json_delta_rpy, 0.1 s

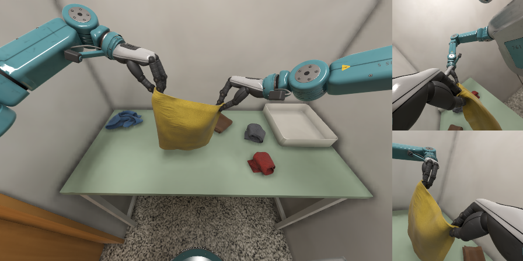R 510 -118 1096, 6 55 -83, 86 39 32, 0, tips 15 39 125, 22 50 126, 4 48 124. L 513 68 1156, -22 -34 -91, 16 91 -38, 0, tips 16 -40 125, 21 -53 126, 5 -47 126. Base. Head -5 46. Camera 148 -7 1365, 69 -6 -72, -9 -100 0

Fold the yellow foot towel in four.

{"right": {"position": {"x": 2.4, "y": -1.4, "z": 4.9}, "rotation": {"roll": -1.3, "pitch": -1.3, "yaw": -2.2}}, "left": {"position": {"x": 2.8, "y": 1.0, "z": -3.3}, "rotation": {"roll": 0.1, "pitch": 0.6, "yaw": 2.0}}}
